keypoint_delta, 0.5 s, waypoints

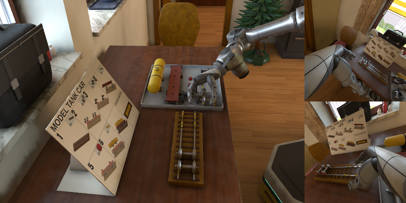R 165 608 848, -14 57 -81, -98 2 18, 43, tips 12 10 134, 17 91 136, 7 47 80, -11 43 71. L 436 415 498, -47 57 67, 76 -12 64, 104, tips 9 10 133, 25 -112 135, 6 -113 135, -11 -113 131. Base. Camera 707, -3 58 81, 100 5 0

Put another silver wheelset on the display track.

R559513664505503501496503502t500499500i500500500m500500500r500500500 L500500500500500501500500500 B500500500
